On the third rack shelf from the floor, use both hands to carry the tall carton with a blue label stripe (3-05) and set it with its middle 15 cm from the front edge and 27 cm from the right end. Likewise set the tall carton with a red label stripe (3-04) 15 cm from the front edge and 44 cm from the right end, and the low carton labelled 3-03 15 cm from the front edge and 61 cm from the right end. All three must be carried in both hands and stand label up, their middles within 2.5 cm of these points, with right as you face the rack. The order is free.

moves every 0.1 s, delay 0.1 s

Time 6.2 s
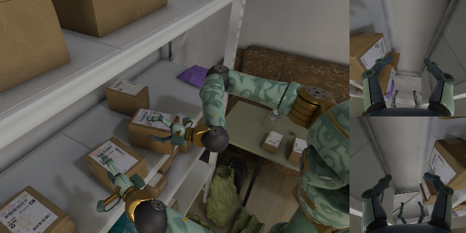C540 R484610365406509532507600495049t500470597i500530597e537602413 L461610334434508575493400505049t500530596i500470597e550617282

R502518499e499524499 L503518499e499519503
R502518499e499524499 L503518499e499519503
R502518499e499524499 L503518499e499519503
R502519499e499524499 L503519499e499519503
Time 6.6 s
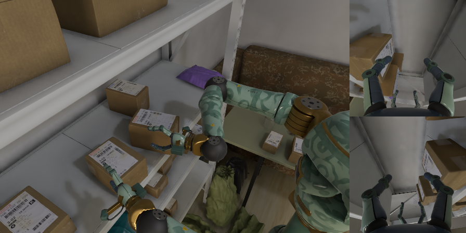C540 R484618365406509532507600495049t500470597i500530597e536612413 L461619334434508575493400505049t500530596i500470597e550626282

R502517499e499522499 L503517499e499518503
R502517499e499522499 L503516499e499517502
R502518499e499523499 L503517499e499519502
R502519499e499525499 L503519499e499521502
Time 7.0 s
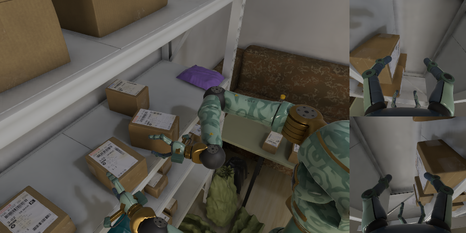C540 R484626365406509532507600495049t500470597i500530597e536622413 L461627334434508575493400505049t500530596i500470597e549634282

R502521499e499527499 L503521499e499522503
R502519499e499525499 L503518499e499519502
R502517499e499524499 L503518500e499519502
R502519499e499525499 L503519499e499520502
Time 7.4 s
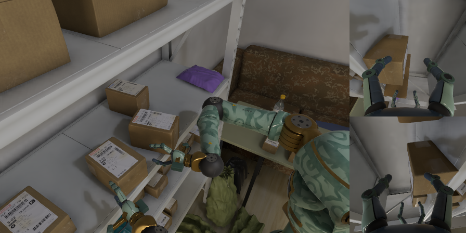C540 R484635365406508532507600495049t500470597i500530597e536633413 L461636334434509575493400505049t500530596i500470597e549643282

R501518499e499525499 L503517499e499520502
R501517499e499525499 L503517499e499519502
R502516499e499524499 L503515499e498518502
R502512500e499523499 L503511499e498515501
